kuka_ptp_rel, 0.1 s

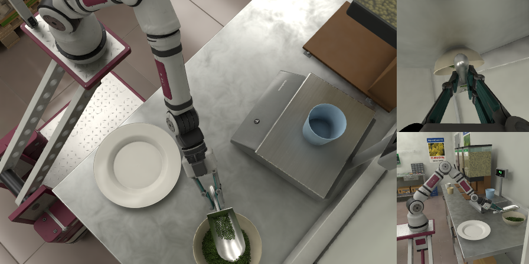R joints 68 43 -32 109 15 -23 30, 156 -692 115, -34 -80 -50, 84 -50 23, 17. Torso joints 429. Camera 33 -741 1115, 23 21 -95, 68 -73 0

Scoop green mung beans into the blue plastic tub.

PTP_REL {A1 -0.59, A2 -0.25, A3 -0.21, A4 0.44, A5 0.00, A6 -0.40, A7 -0.28}
GRIP(0.0)
